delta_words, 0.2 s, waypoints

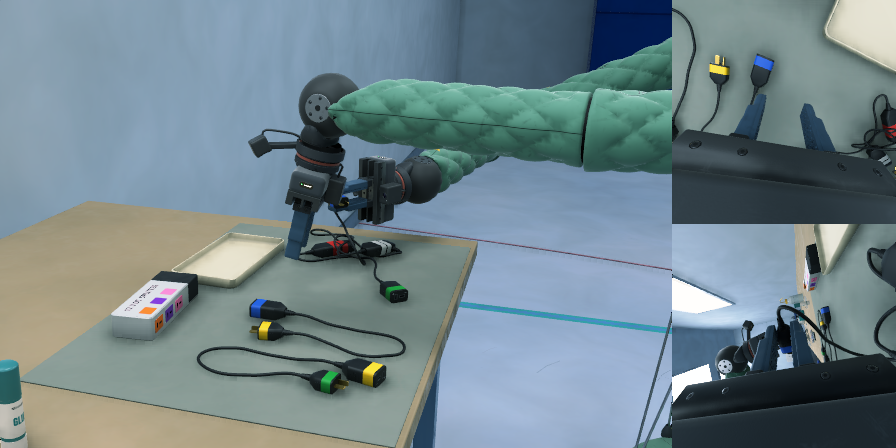R 8 341 1247, -73 0 -69, 1 100 0, 17. L -49 358 1061, -22 97 5, 16 -2 99, 45. Camera 458, 1 29 96, 100 -2 0

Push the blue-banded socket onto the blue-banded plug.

R up 1 near 1 tipaway 0 close 17 L left 13 down 16 near 29 tipnear 1 cw 6 tipleft 1
